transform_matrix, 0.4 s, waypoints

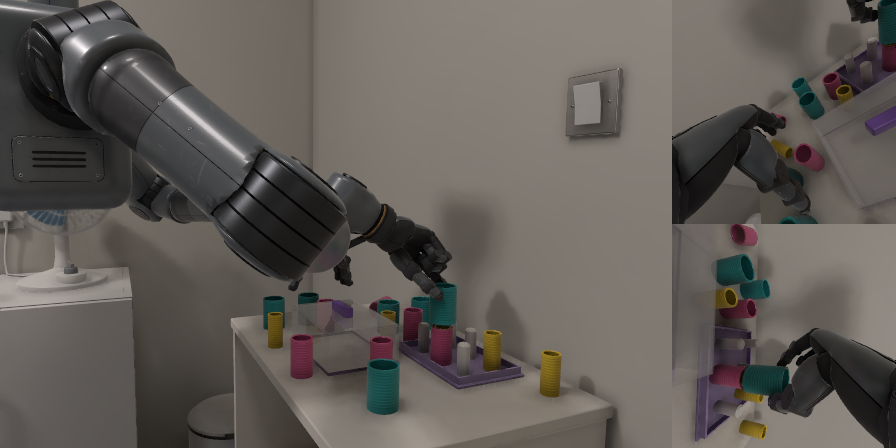R 586 -207 130, 40 -57 -72, 85 52 7, 24, tips 16 17 124, 26 70 125, 6 45 64, -14 42 57. L 503 57 96, 0 0 -100, -100 0 0, 96, tips 17 13 122, 29 -106 124, 6 -107 125, -18 -107 121. Camera 26 -845 319, 49 87 -10, 87 -49 1
right matrix: -0.336 0.851 0.404 0.586 0.635 0.521 -0.570 -0.207 -0.696 0.065 -0.715 0.130; gripper: 0.024; thumb: 0.016 0.017 0.124; index: 0.026 0.070 0.125; middle: 0.006 0.045 0.064; ring: -0.014 0.042 0.057
left matrix: 0.000 -1.000 -0.001 0.503 -1.000 0.000 0.000 0.057 0.000 0.001 -1.000 0.096; gripper: 0.096; thumb: 0.017 0.013 0.122; index: 0.029 -0.106 0.124; middle: 0.006 -0.107 0.125; ring: -0.018 -0.107 0.121

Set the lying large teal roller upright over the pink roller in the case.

right matrix: -0.336 0.851 0.404 0.585 0.634 0.522 -0.571 -0.208 -0.697 0.064 -0.715 0.113; gripper: 0.009; thumb: 0.018 0.027 0.122; index: 0.025 0.059 0.123; middle: 0.006 0.045 0.063; ring: -0.013 0.042 0.057
left matrix: 0.000 -1.000 0.000 0.502 -1.000 0.000 0.000 0.056 0.000 0.000 -1.000 0.097
